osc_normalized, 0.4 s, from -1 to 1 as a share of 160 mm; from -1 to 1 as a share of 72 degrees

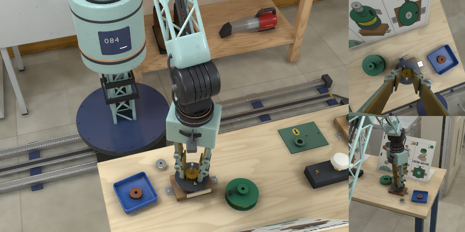R 881 83 80, 0 0 -100, -50 -87 0, 37. Camera 1510 -137 1052, -64 18 -75, 28 96 -1

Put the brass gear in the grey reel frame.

[-0.001, 0.000, -0.019, 0.000, 0.000, 0.000, 0.69]
